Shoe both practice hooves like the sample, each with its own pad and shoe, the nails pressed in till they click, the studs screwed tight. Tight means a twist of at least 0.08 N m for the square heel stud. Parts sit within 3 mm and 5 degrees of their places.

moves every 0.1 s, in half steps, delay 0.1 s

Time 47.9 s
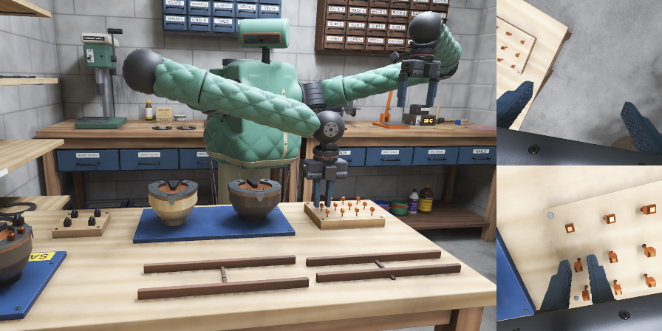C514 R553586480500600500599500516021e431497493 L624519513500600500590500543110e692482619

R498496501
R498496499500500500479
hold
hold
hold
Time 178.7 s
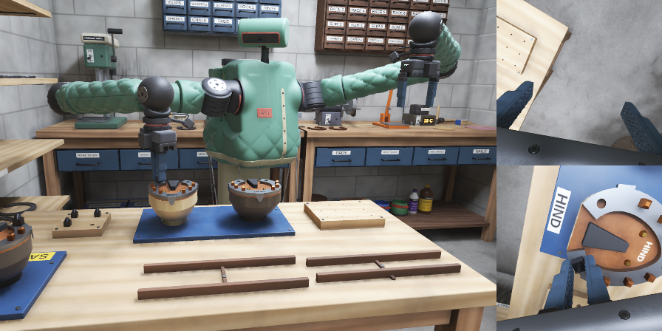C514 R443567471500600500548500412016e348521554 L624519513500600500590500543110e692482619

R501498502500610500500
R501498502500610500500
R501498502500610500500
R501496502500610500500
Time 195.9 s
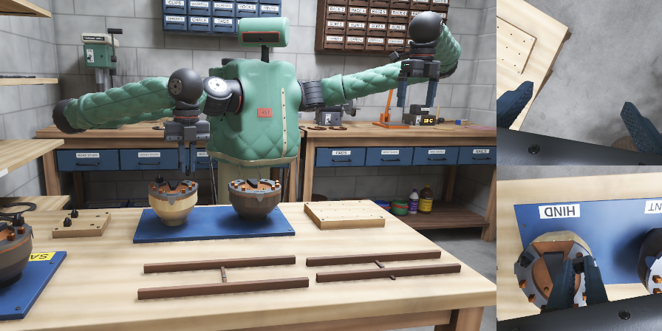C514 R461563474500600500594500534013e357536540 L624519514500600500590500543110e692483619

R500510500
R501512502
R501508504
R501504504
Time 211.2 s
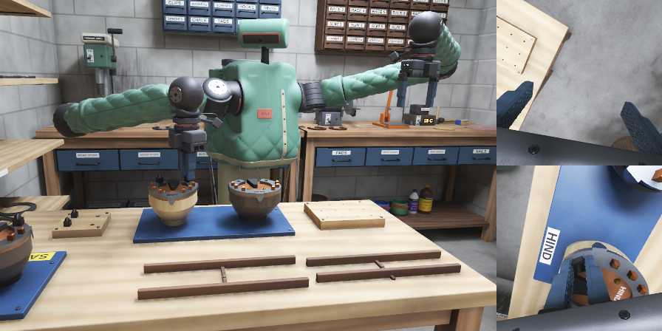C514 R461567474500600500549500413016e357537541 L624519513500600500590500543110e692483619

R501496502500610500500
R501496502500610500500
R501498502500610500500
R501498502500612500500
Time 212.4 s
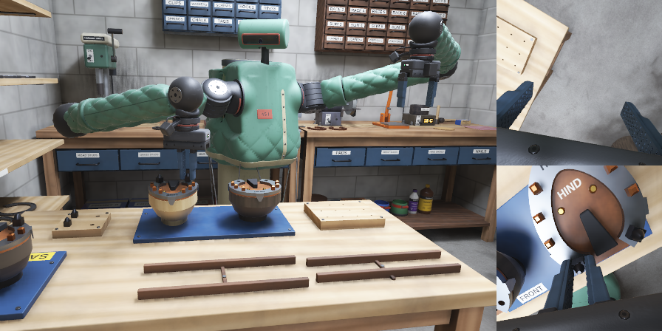C514 R461567474501600500408501539016e357537541 L624519513500600500590500543110e692483619

R501496502500612500500
R501496502500602500500
R501496502500582500500
R501496502500556500500e508508491
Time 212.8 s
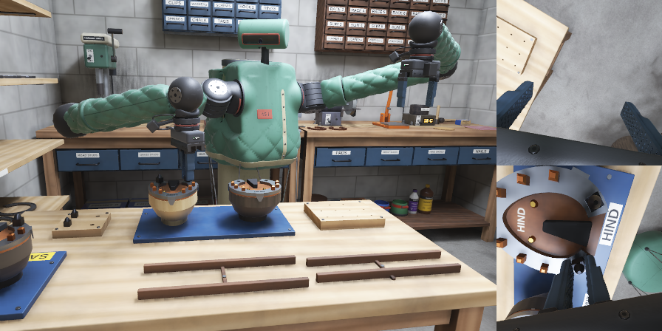C514 R461567474500600500458500591016e357537541 L624519513500600500590500543110e692483619

R501496502500524500500
hold
hold
hold
R501498502498500501512
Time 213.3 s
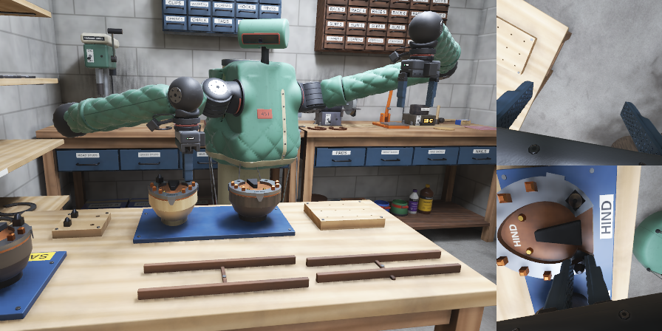C514 R461567474500600500468500595016e357537541 L624519513500600500590500543110e692483619

hold
hold
R501496504500500500500
R501496504500480500500
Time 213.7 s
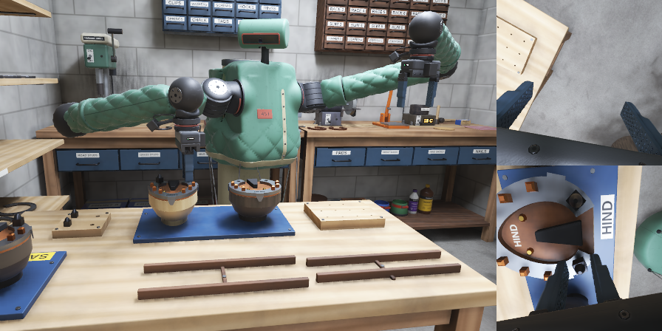C514 R461567474500600500468500595028e357537541 L624519513500600500590500543110e692483619

R501496504500446500500
R501496502500418500500
R501496502500400500500
R501496504500394500500
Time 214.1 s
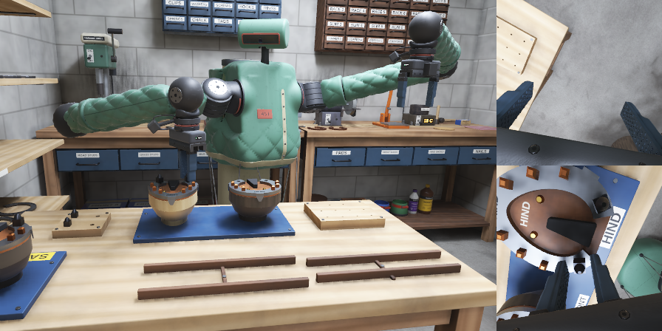C514 R461567474500600500423500564028e357537541 L624519513500600500590500543110e692483619

R501496504498390501500
R501496502498390501500
R501496502500390500500
R501496504500390500500
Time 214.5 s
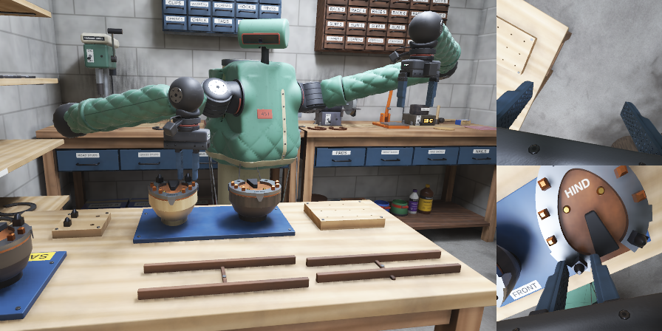C514 R461567474500600500401500488028e357537541 L624519513500600500590500543110e692483619

R499496504500392500500
R499496502500392500500
R501498502500392500500e506504492
R501498502500392500500
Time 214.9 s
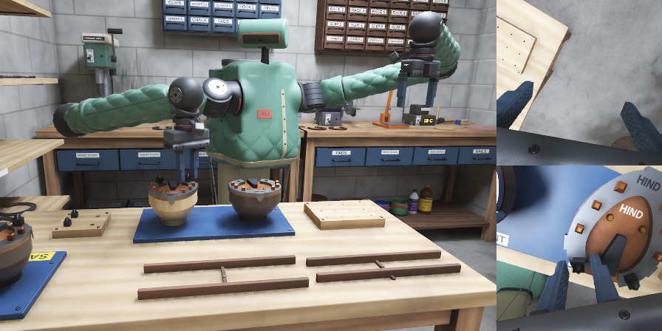C514 R461567474500600500440500420028e357537541 L624519513500600500590500543110e692483619

R501496504500390500500
R501496504499392498500
R501496502499394498500
R501496502500392500500
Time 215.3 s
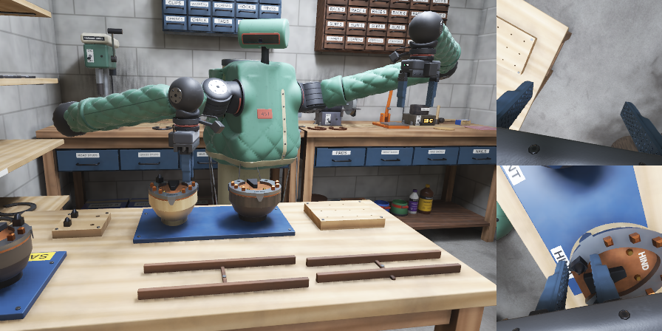C514 R461567474500600500518500402028e357536541 L624519513500600500590500543110e692483619

R501496502500392500500
R501496502500392500500
R501496502500390500500
R501496504500392500500
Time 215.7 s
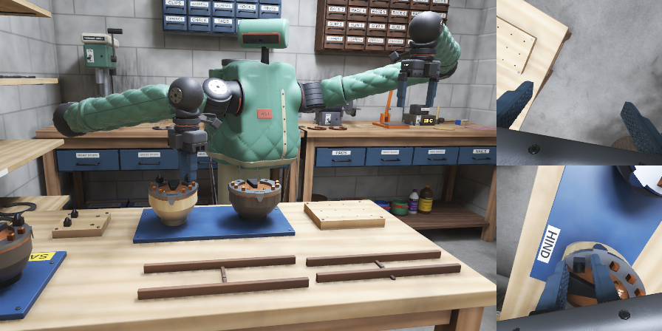C514 R461567474500600501577500437028e357537541 L624519513500600500590500543110e692483619

R501496504500392500500
R499496502498400501500
R501496502498418501500
R501496504500440500500
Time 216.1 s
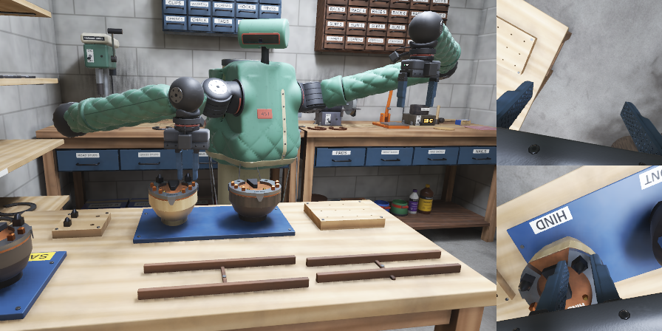C514 R461567474499600500599501514028e357537541 L624519513500600500590500543110e692483619

R501496504500464500500
R501498502500484500488
hold
hold
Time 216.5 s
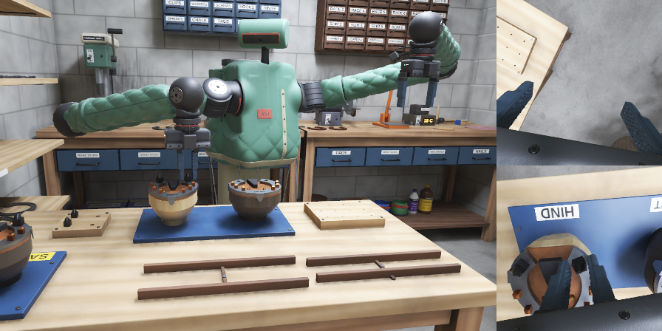C514 R461567474500600500595500531016e357537541 L624519513500600500590500543110e692483619

R499496502500500500500
R499496502500520500500
R501496502500554500500
R501496502500584500500
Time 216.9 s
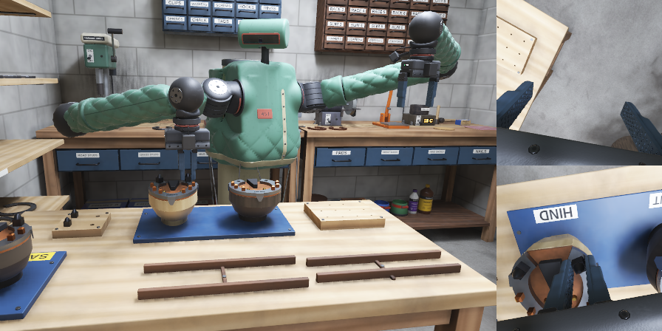C514 R461567474500600500599500513016e357537541 L624519513500600500590500543110e692483619

R501496504500600500497
R501496504500608500496
R501496504500610500509
R501496502500612500490e508506491
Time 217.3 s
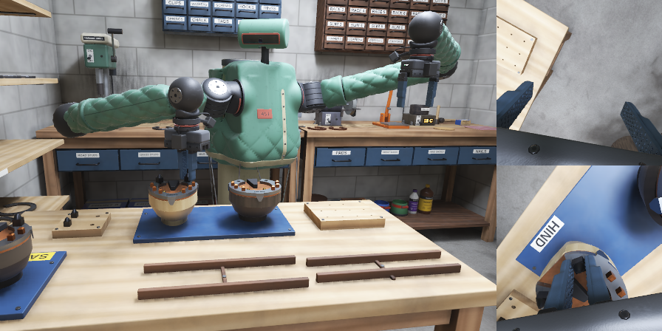C514 R461567474500600501579500439014e357537541 L624519513500600500590500543110e692483619

R501496502501608502500
R501496502501610502500
R501496502498612501503
R501496502498610501500
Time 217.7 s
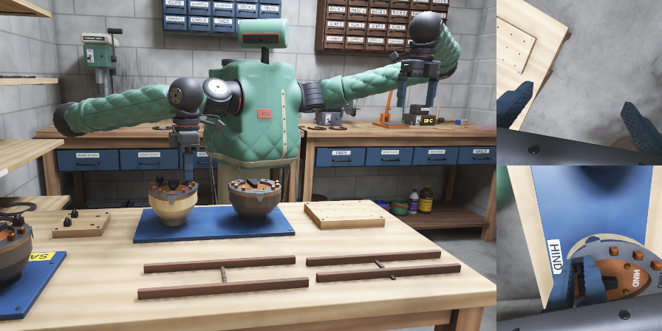C514 R461567474500600501509501400013e357537541 L624519513500600500590500543110e692483619

R501496502500610500500
R501498502500610500500
R501498502500612500500
R501498502500612500500
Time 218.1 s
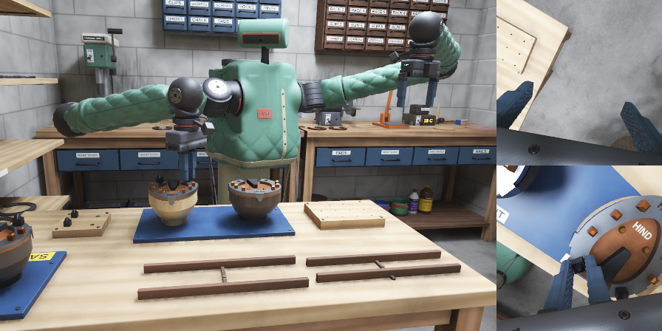C514 R461567474501600501433501426016e357537541 L624519513500600500590500543110e692483619

R501496502501610502500
R499496502499612502500
R501496502498610501497
R501496504500610500500e506504492
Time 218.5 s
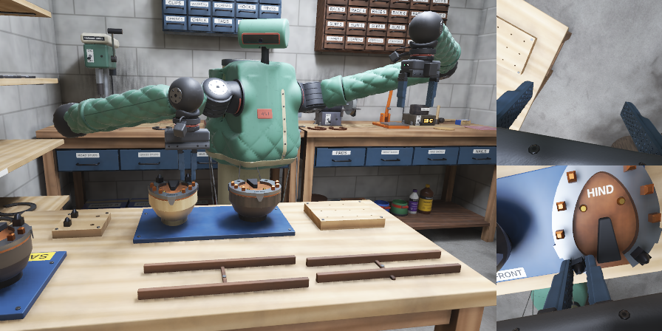C514 R461567474500600500400500499015e357537541 L624519513500600500590500543110e692483619

R501496504500612500500
R501496502500610500500
R501496502500610500500
R501496502500602500500
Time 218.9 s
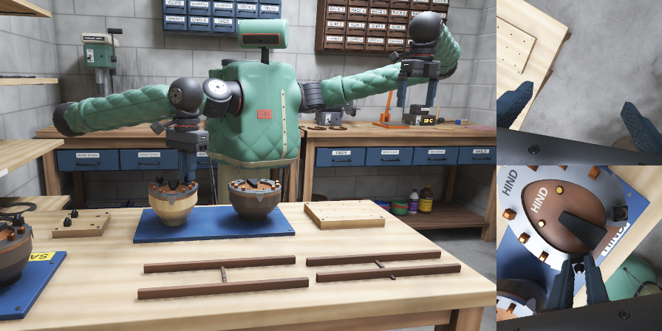C514 R461567474500600500431500572014e357537541 L624519513500600500590500543110e692483619

R501498502500586500500
R501498502500558500503
R501496502500526500500
hold
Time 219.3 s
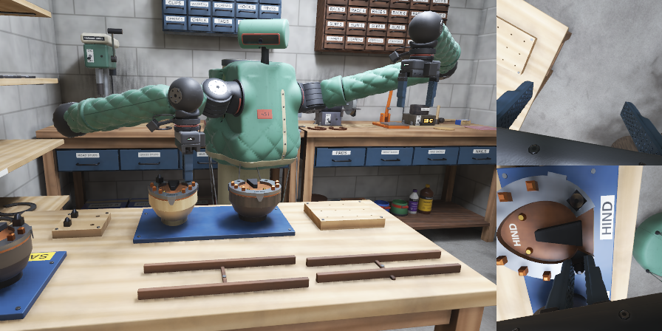C514 R461567474500600500469500595017e357537541 L624519513500600500590500543110e692483619

hold
hold
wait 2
R501498504498500501511
hold
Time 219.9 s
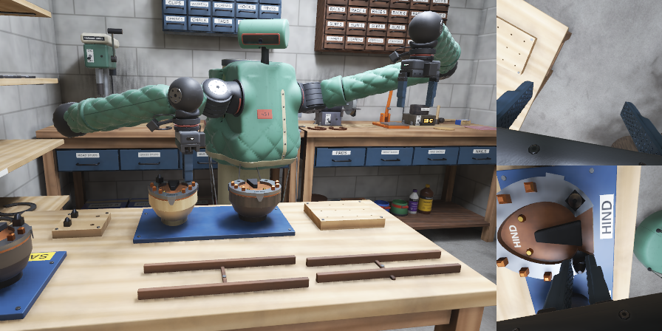C514 R461567474500600500469500595025e357537541 L624519513500600500590500543110e692483619

hold
hold
R501496502500480500500
R501496502500446500500
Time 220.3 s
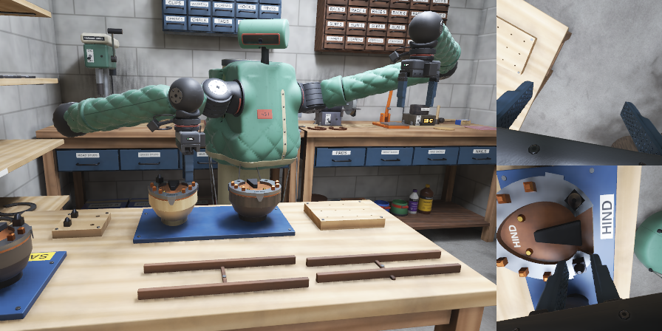C514 R461568474500600499464501593028e357537541 L624519513500600500590500543110e692483619

R501496504500416500500
R501496504500400500500
R501496502500394500500
R501496502500392500500
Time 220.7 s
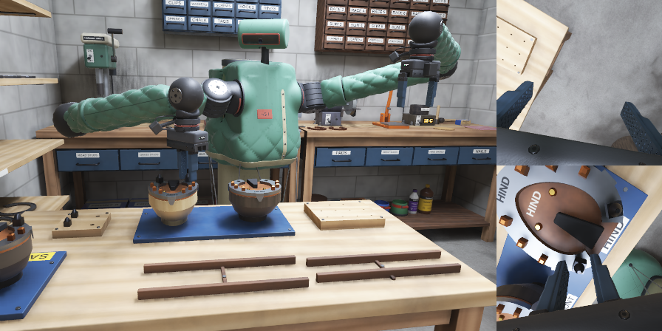C514 R461567474500600500412500548028e357537541 L624519513500600500590500543110e692483619

R501496504498390501500
R499496504498392501500
R499496504500392500500
R501498502500392500500
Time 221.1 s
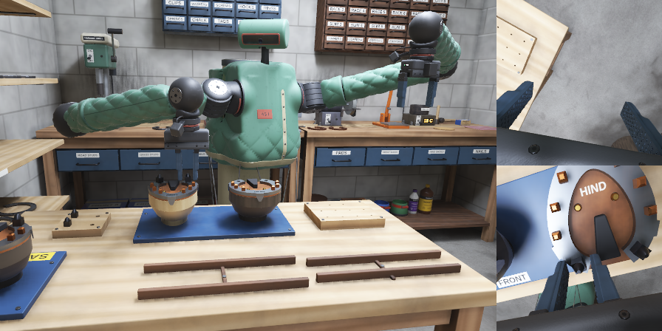C514 R461567474500600500405500468028e357537541 L624519513500600500590500543110e692483619

R501498502500392500500
R501496504500390500500
R501496504500392500500
R501496504500390500500
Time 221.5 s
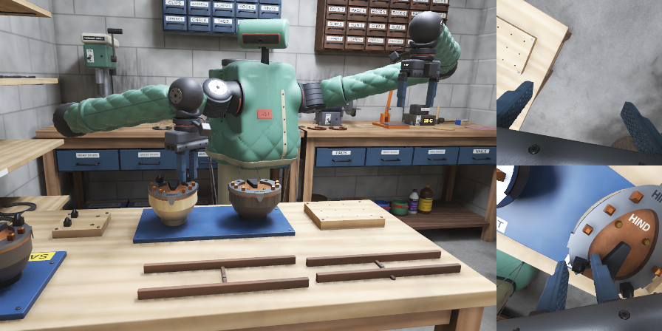C514 R461567474500600500458500409028e357537541 L624519513500600500590500543110e692483619

R501496502500392500500e506504492
R501496502500394500500
R499496502500392500500
R499498504500390500500
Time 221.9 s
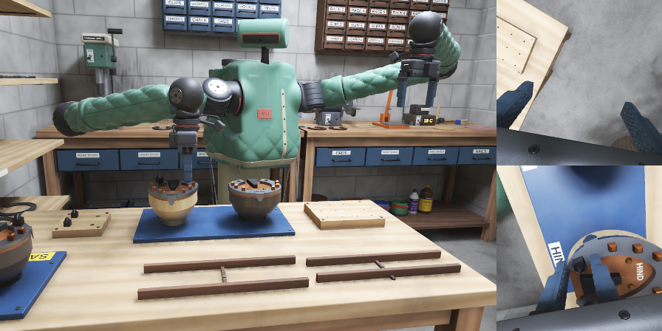C514 R461567474500600501536501407028e357536541 L624519513500600500590500543110e692483619

R501496502500390500500
R501496502500392500500
R501496502500392500500
R501496504500390500500
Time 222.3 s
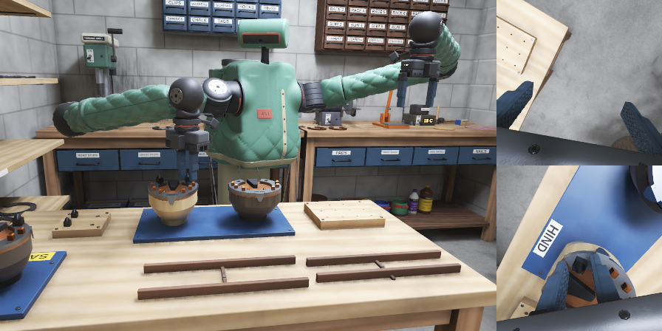C514 R461568474500600500593501463028e357536541 L624519513500600500590500543110e692483619

R501496504500400500500
R501496502500420500500
R501496502500440500500
R501496504500464500500
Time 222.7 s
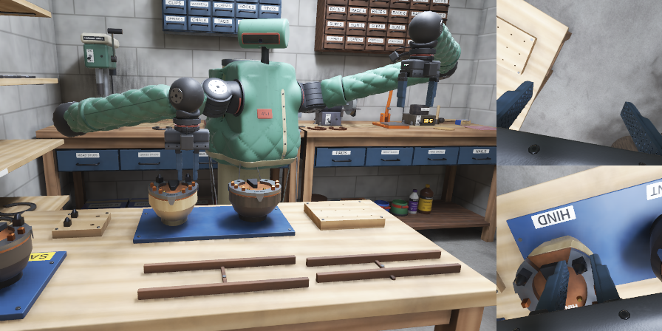C514 R461567474499600500597500524028e357536541 L624519513500600500590500543110e692483619

R501496504500484500488
hold
hold
R499496502500500500500
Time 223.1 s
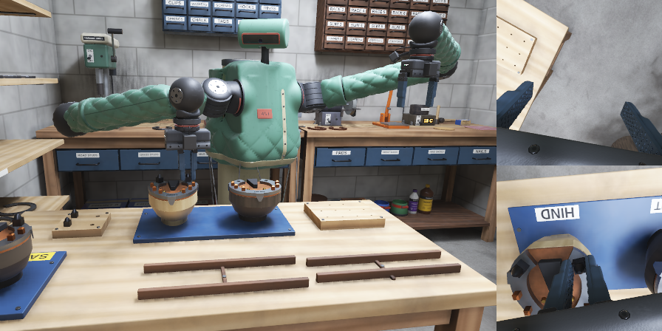C514 R461567474499600500595500531016e357536541 L624519513500600500590500543110e692483619

R499496502500520500500
R501498502500554500500
R501498502500584500500
R501496502500598500500
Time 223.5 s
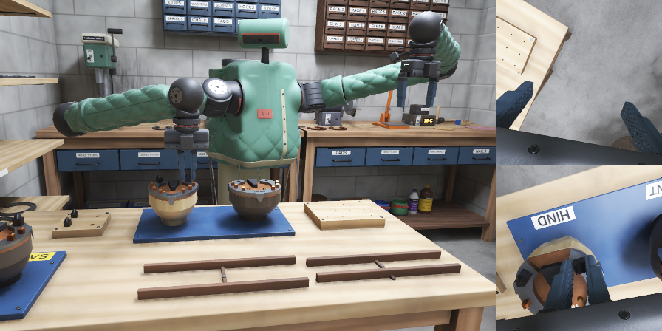C514 R461568474500600501600500495016e357537541 L624519513500600500590500543110e692483619

R501496502498600501500
R501496502498604501500
R499498504500604500500
R499498504500604500497
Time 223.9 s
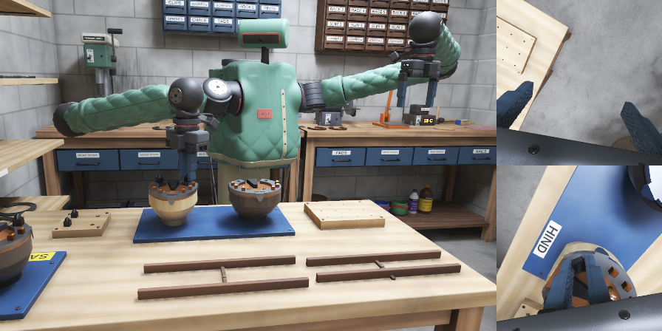C514 R461567474500600500569500428017e357537541 L624519513500600500590500543110e692483619

R501498504500606500500
R501496504500604500500
R501496504500604500500e506504492
R501496502500604500500
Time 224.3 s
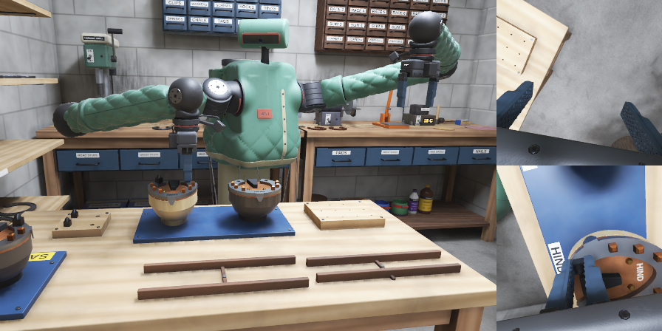C514 R461568474500600500508500400014e357537541 L624519513500600500590500543110e692483619

R501496504500598500500
R501496504500582500500
R501496504500556500486
R501496504500524500500
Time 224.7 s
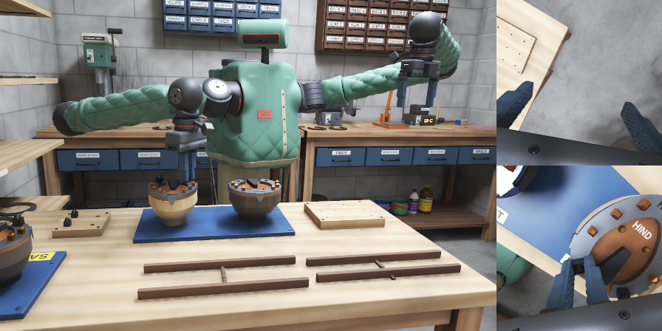C514 R461568474501600500445500416014e357536541 L624519513500600500590500543110e692483619

hold
R501496504500500500500
R501496504500510500500
R501496504500530500500
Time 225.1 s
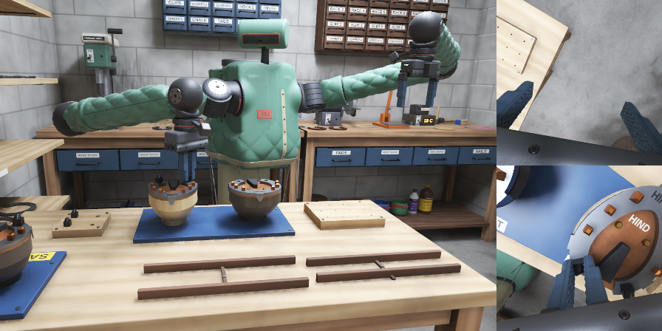C514 R461568474501600500438500422013e357536541 L624519513500600500590500543110e692483619

R501496504500544500500
R501496504500548500500
R501496504500548500500
R501496504500548500500
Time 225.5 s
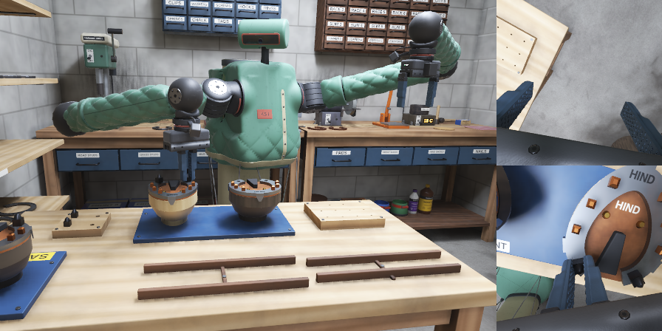C514 R461568474501600500415500448013e356536542 L624519513500600500590500543110e692483619

R501496504500536500500
R501496504500518500500
hold
hold
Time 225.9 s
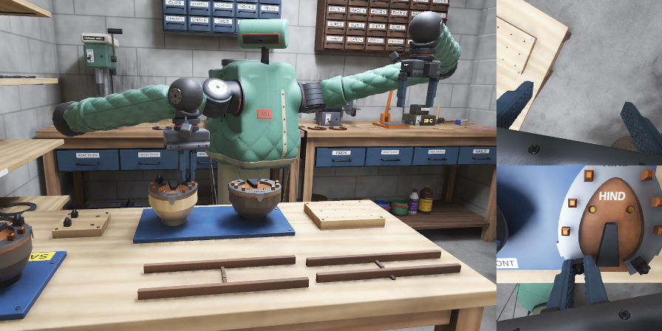C514 R461568474501600500407500463013e356536542 L624519513500600500590500543110e692483619

R501496504500520500500
R501496504500544500500
R501496504500554500500
R501496504500548500500
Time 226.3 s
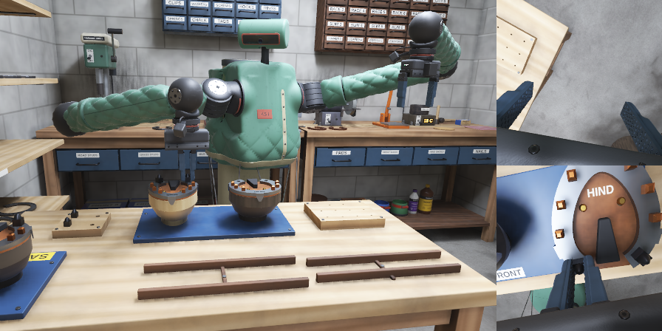C514 R461568474500600499401500489013e356536542 L624519513500600500590500543110e692483619

R501496504500530500500
hold
hold
hold
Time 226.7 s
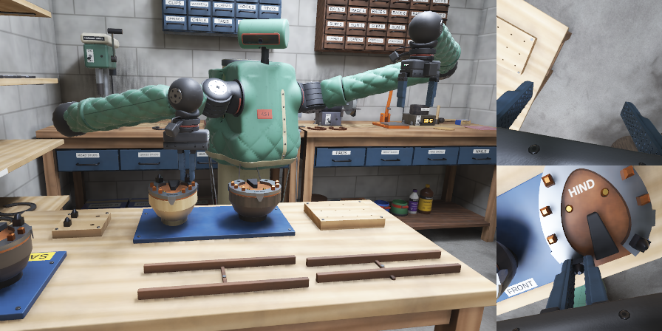C514 R461568474500600499400500502013e356536542 L624519513500600500590500543110e692483619

R501496504500520500500
R501496504500544500500
R501496504500552500500
R501496504500548500500
